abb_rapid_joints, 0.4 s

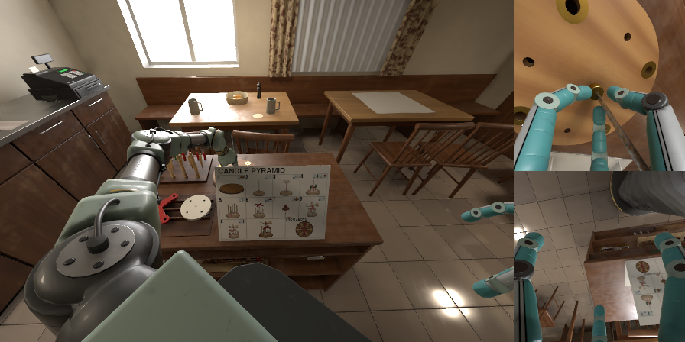R joints 105 45 -75 116 -121 138 114, 403 -204 391, 0 0 -100, 0 100 0, 142, tips 0 -82 147, 71 41 147, -71 41 147. L joints 74 61 -98 59 -92 55 -3, 570 551 61, 34 -8 -94, 89 34 30, 24, tips 0 20 146, 17 -10 146, -17 -10 146. Torso joints 447. Base. Head 37 42. Camera 93 51 669, 59 44 -68, 60 -80 0
T_ROB_R: MoveAbsJ [105.0,44.7,-74.5,116.0,-120.7,138.1,113.7], vmax, fine, tool0;
T_ROB_R: g_MoveTo 142.1;
T_ROB_R: Set_thumb [0.0,-81.8,146.7];
T_ROB_R: Set_index [70.7,40.8,146.7];
T_ROB_R: Set_middle [-70.7,40.8,146.7];
T_ROB_L: MoveAbsJ [73.6,61.5,-98.0,58.6,-91.9,55.0,-3.0], vmax, fine, tool0;
T_ROB_L: g_MoveTo 23.7;
T_ROB_L: Set_thumb [0.0,19.9,146.1];
T_ROB_L: Set_index [17.2,-9.9,146.1];
T_ROB_L: Set_middle [-17.2,-9.9,146.0];
Set_torso [447.4];
Set_base [0.0,0.0,0.0];
Set_head [36.5,42.3];

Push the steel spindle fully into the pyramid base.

T_ROB_L: MoveAbsJ [73.6,61.4,-97.9,58.5,-91.8,54.9,-3.0], vmax, fine, tool0;
T_ROB_L: g_MoveTo 13.1;
T_ROB_L: Set_thumb [0.0,13.6,146.6];
T_ROB_L: Set_index [12.0,-7.0,146.7];
T_ROB_L: Set_middle [-12.1,-7.1,146.6];
Set_base [0.0,0.1,0.0];
